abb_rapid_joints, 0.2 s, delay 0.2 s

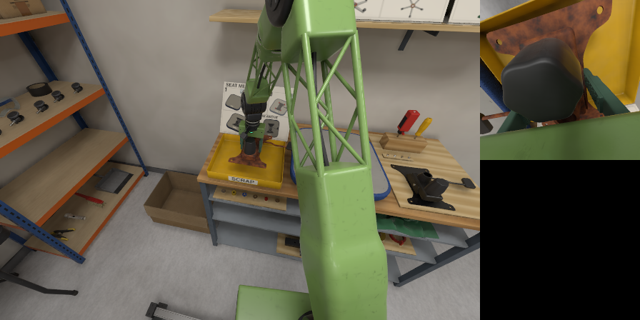R joints -18 36 112 0 32 26, 749 230 917, 0 0 -100, 14 99 0, 77. Torso joints 609. Base. Camera 22 205 1534, 72 8 -69, 11 -99 0
MoveAbsJ [-18.4,35.6,112.0,0.0,32.1,26.2], vmax, fine, tool0;
g_MoveTo 76.7;
Set_torso [608.7];
Set_base [0.0,0.0,0.0];

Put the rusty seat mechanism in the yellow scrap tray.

MoveAbsJ [-18.3,35.2,112.0,-0.1,32.6,26.2], vmax, fine, tool0;
g_MoveTo 67.0;
Set_base [4.8,43.4,1.8];
